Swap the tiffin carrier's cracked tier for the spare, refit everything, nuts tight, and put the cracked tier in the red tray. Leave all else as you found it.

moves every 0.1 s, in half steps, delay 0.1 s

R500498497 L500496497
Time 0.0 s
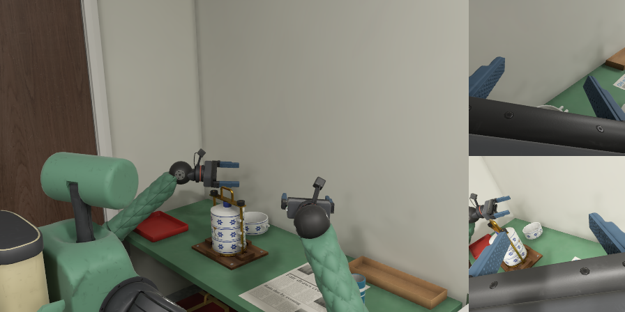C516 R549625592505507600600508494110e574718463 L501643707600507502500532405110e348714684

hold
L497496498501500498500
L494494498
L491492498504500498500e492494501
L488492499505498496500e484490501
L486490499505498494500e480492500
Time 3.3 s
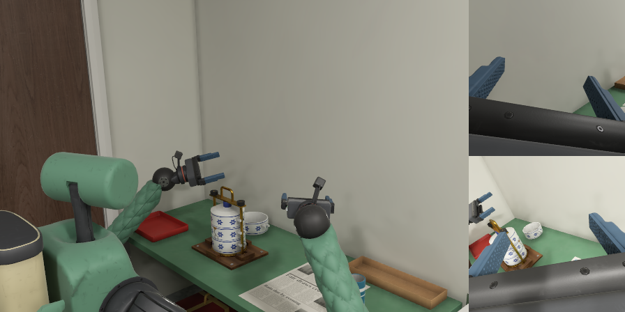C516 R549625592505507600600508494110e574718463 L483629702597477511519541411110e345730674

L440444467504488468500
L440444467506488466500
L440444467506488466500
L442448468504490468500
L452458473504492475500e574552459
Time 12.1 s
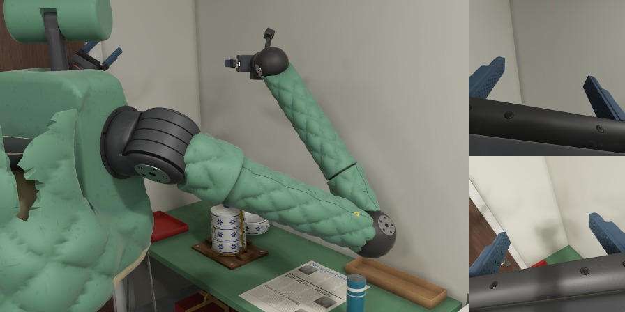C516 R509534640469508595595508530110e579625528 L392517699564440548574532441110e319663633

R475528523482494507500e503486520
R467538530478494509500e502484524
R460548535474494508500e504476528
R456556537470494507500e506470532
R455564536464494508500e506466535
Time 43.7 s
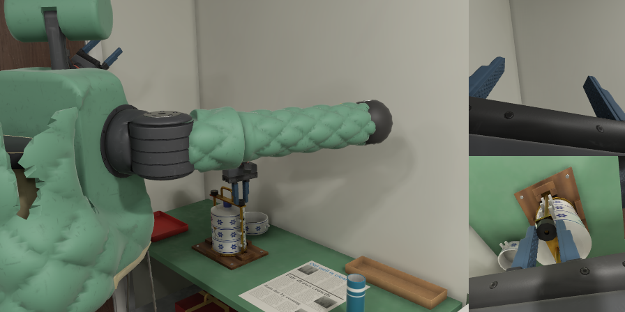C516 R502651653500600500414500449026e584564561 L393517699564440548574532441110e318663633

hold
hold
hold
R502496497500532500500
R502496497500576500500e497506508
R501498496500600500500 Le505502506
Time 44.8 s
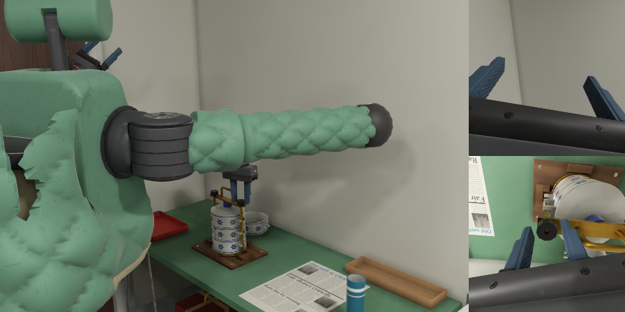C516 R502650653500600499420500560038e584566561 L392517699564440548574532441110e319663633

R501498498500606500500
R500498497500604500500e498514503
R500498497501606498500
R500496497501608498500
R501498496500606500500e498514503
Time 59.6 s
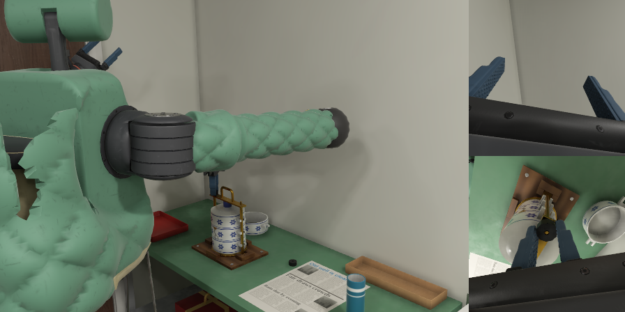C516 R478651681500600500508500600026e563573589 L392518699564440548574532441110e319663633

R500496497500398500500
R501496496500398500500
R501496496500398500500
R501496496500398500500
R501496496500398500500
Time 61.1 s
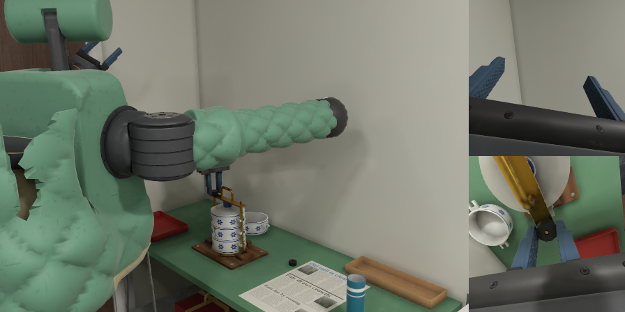C516 R478651681500600500414500449026e562567591 L392518699564440548574532441110e319663634

hold
hold
R501498498500508500500
R501498498500546500500
R501496498500586500500
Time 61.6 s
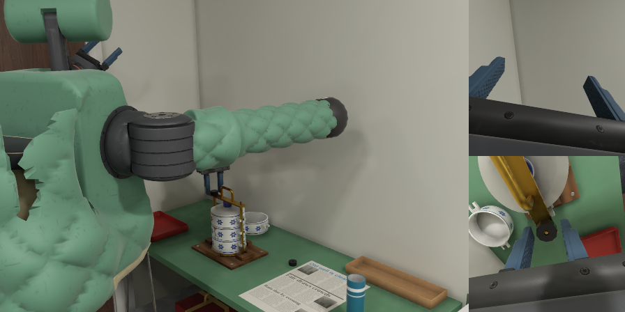C516 R478651681500600499410500456038e562567591 L392517699564440548574532441110e319663634

R501496498502602501500
R500496497502608501500
R501498496500608500500
R501498496500604500500
R500498497500604500500
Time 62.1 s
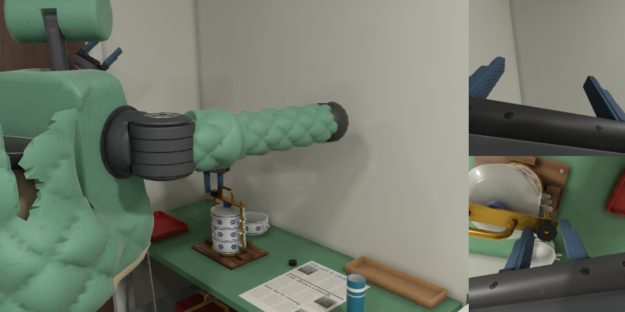C516 R478651681500600500413500549038e563569590 L392517699564440548574532441110e319663634

R500496497500608500500
R502496497500608500500e492512507
R502498497500606500500
R501498498500606500500
R500498497500608500500
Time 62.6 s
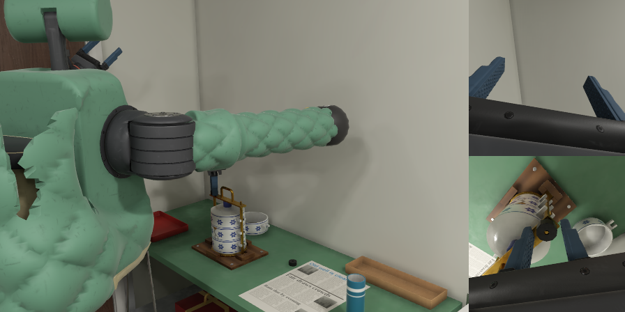C516 R478651681500600500496500600038e563572590 L392517699564440548574532441110e319663633

R501496496500604500500
R501498496500606500500e494514505
R501498496501606498500
R500496497501604498500
R500496497500606500500
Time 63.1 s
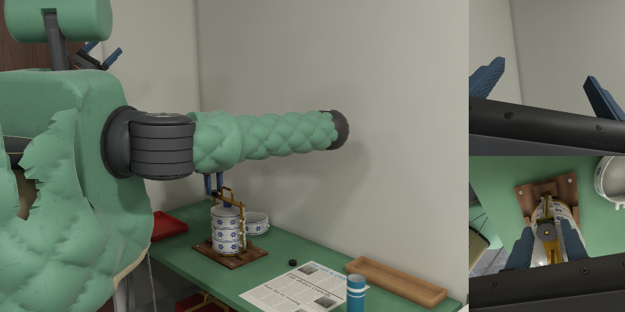C516 R478651681500600500582500557038e563575589 L392518699564440548574532441110e319663634

R501496498500606500500
R502498497500606500500e495512504
R501498496500604500500
R500496497500606500500
R500498497500606500500
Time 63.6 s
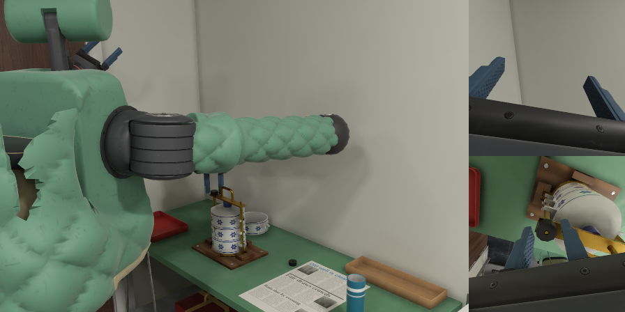C516 R478651681500600500592500461038e563578588 L392517699564440548574532441110e319663634

R501496498500606500500
R501498496500606500500
R501498496500608500500
R500498497501608498500e491518505
R501496498500606500500
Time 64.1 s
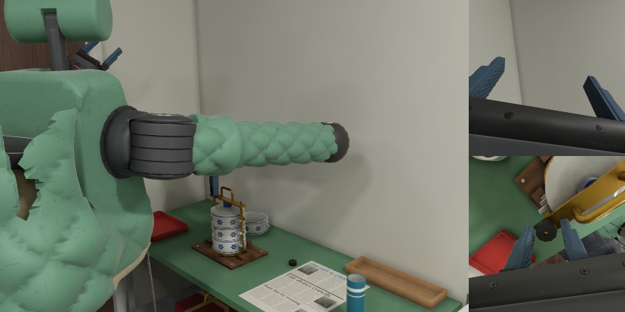C516 R478651681500600500516500401038e563583587 L392517699564440548574532441110e319663634

R500496497500598500500
R501498496500562500500
R501498496500522500500
hold
hold
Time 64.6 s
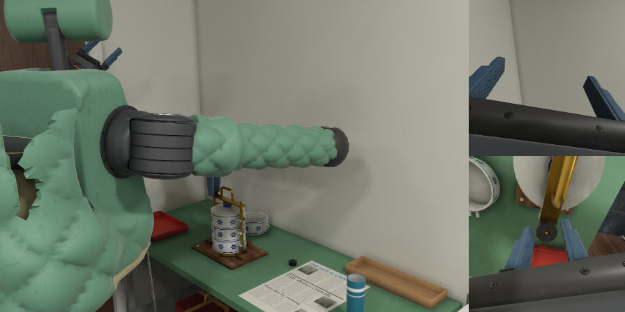C516 R478651681500600500459500409038e563586587 L392517699564440548574532441110e319663633

R500496497500500500462
hold
hold
hold
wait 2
R502498497500492500500
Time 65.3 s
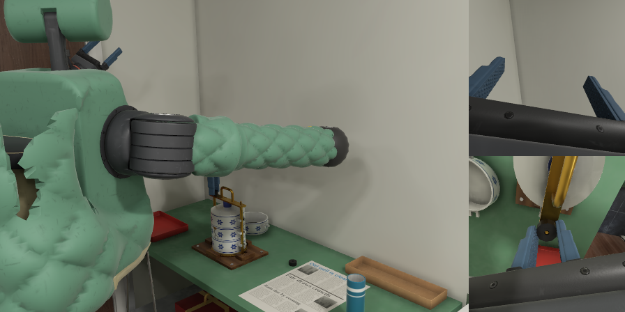C516 R478651681500600500459500409026e563586587 L392518699564440548574532441110e319663633

R502498497500454500500
R502498497500414500500
R502498497500398500500e494484511
R502498497500396500500
R502498497500394500500
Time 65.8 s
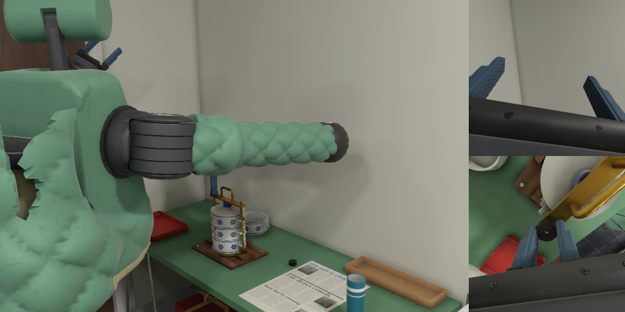C516 R478651681500600500521500402026e563583588 L392517699564440548574532441110e319663633

R502498497500392500500
R502498497500392500500
R502498497500394500500e495484509
R502498497500394500500
R502498497500392500500
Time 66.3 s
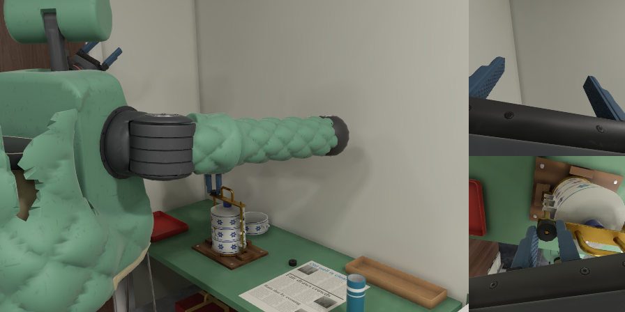C516 R478651681500600500594500466026e563579588 L392518699564440548574532441110e319663634

R502498497500394500500
R502498497500392500500
R502498497500394500500
R502498497500392500500e494488508
R502498497500394500500
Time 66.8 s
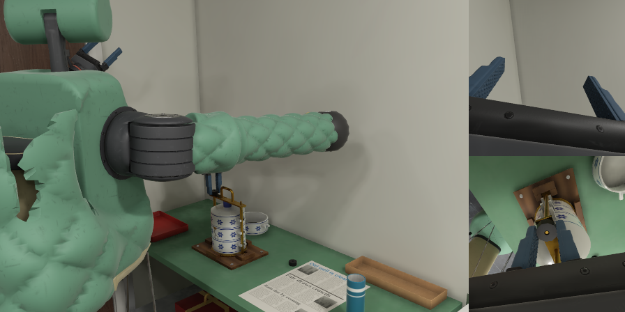C516 R478651681500600500578500562026e563576589 L392517699564440548574532441110e320663634

R501498498500396500500
R501498498500394500500
R502498497500394500500
R502498497500394500500
R502498497500392500500
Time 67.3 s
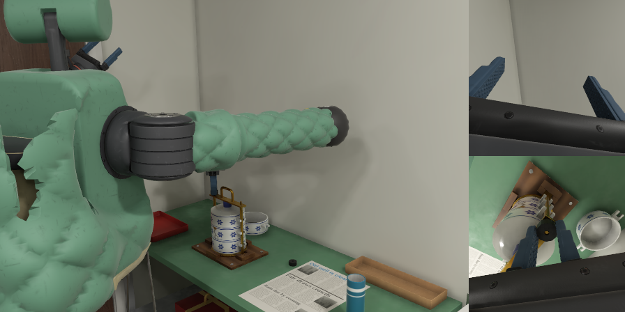C516 R478651681500600500489500599026e563572590 L392517699564440548574532441110e319663634

R502498497500394500500e494490508
R501498498500394500500
R501498498500396500500
R501498498500394500500
R502498497500392500500
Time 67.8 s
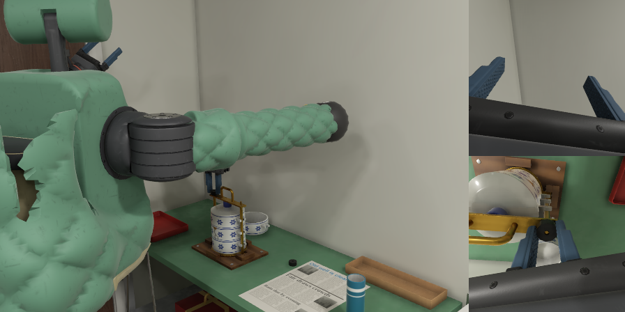C516 R478651681500600500410500543026e563569590 L392517699564440548574532441110e319663634

R502498497500396500500
R502498497500394500500
R502498497500402500500e489496511
R501498498500436500500 Le497498498
hold
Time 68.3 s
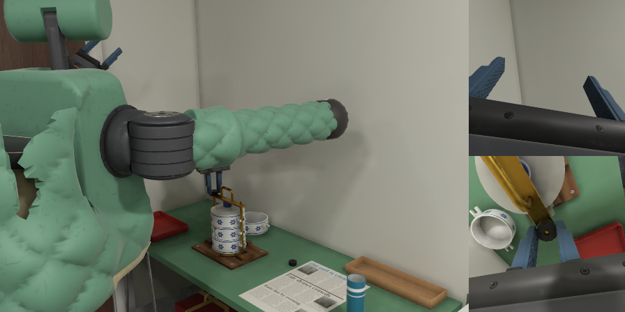C516 R478651681500600500412500452026e563568590 L392517699564440548574532441110e319663633

hold
hold
R502498497500500500512
hold
hold
